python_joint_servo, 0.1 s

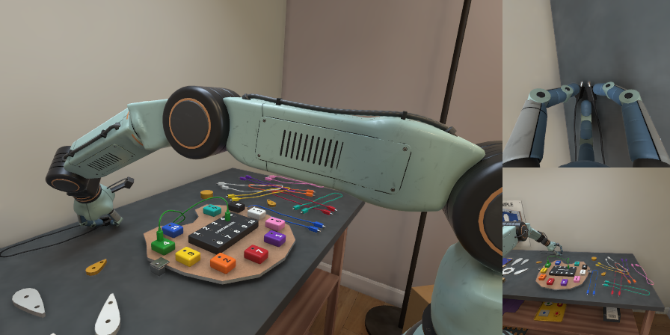R joints -10 65 41 -50 49 -94, 764 -4 781, 45 -49 -74, -51 55 -67, 25, tips 0 -20 146, 17 11 147, -18 10 146. Torso joints 189. Base. Camera 32 391 1143, 53 -80 -27, -83 -56 3
arm.servo_j([-0.171, 1.137, 0.718, -0.875, 0.858, -1.646])
arm.gripper.move(0.025)
arm.move_thumb(0.000, -0.020, 0.146)
arm.move_index(0.017, 0.011, 0.147)
arm.move_middle(-0.018, 0.010, 0.146)
torso.move(0.189)
base.move(0.000, 0.000, 0.000)

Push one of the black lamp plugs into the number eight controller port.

arm.servo_j([-0.170, 1.139, 0.714, -0.872, 0.859, -1.648])
arm.gripper.move(0.024)
arm.move_thumb(0.000, -0.018, 0.146)
arm.move_index(0.016, 0.011, 0.147)
arm.move_middle(-0.016, 0.009, 0.146)
